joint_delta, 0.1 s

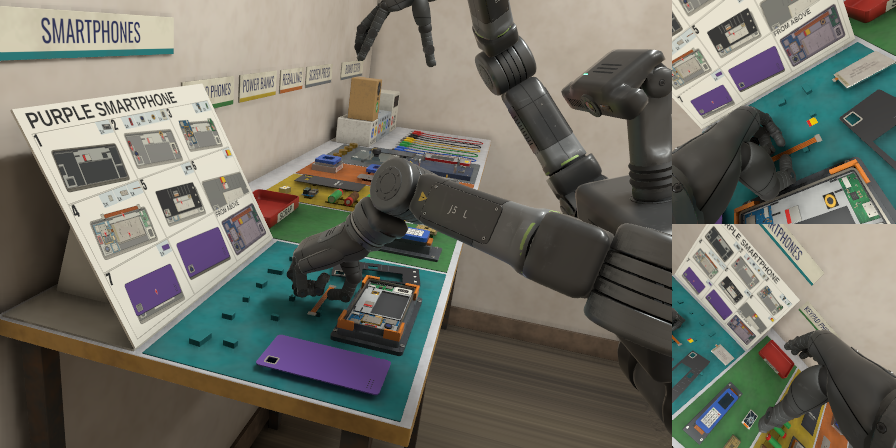R joints 160 23 -85 65 -82 105 -136, 529 -130 341, 0 0 -100, 100 0 0, 96, tips 15 -12 123, 21 106 124, 4 106 125, -13 107 122, -28 104 102. L joints 135 45 -107 102 87 -57 52, 611 143 9, -3 -15 -99, -98 21 0, 5, tips 17 -33 107, 18 -62 108, 7 -43 74, -10 -41 66, -22 -40 59. Torso joints 94. Base. Camera 601 900 386, 0 -95 -32, -100 -3 9

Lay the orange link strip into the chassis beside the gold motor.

L494498498501495502505499t500500500i500500500m500500500r500500500l501500499 B500500500
